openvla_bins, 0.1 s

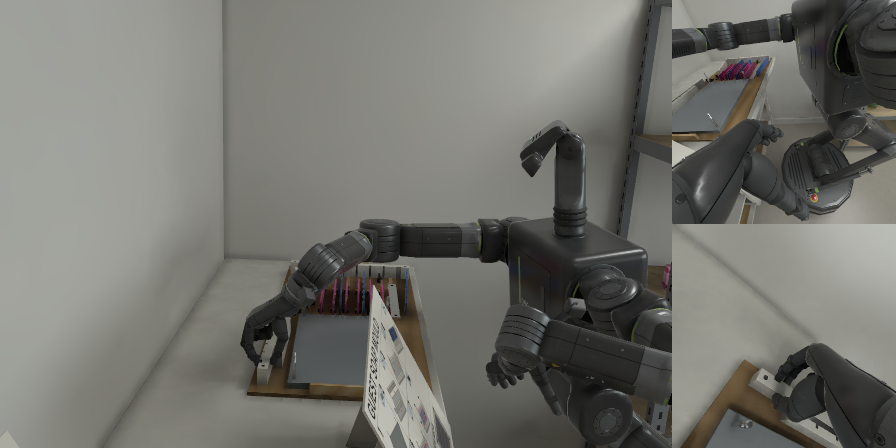R -143 269 1371, -4 97 25, -100 -5 2, 15, tips 15 31 124, 24 60 125, 6 62 125, -10 40 63, -21 39 57. L 342 287 1174, 45 81 38, 31 25 -92, 96, tips 15 12 123, 21 -106 124, 4 -106 125, -13 -107 122, -28 -104 102. Base. Camera 659, 4 -97 -25

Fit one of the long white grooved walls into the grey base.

129 128 127 128 128 128 0 128 128 128 128 128 128 128 128 128 128 128 128 128 128 128 128 128 128 128 128 128 255 128 128 128 128 128 128 128 128 128 128 128 128 128 128 128 128 128 128
